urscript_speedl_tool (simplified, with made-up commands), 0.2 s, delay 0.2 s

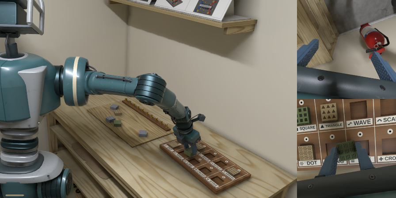R 221 736 1145, 30 92 26, 66 0 -75, 37. L -622 316 1311, 0 100 0, -100 0 -7, 110. Base. Camera 1688, 2 41 91, 100 -5 0

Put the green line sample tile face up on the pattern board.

right: speedl(in_tool([-0.013, 0.035, 0.031, -0.04, -0.01, 0.14]), a=5)
right: rq_move(210)
left: speedl(in_tool([0.000, 0.000, 0.000, 0.00, 0.00, 0.00]), a=5)
left: rq_move(0)
set_base([0.000, 0.000, 0.00])
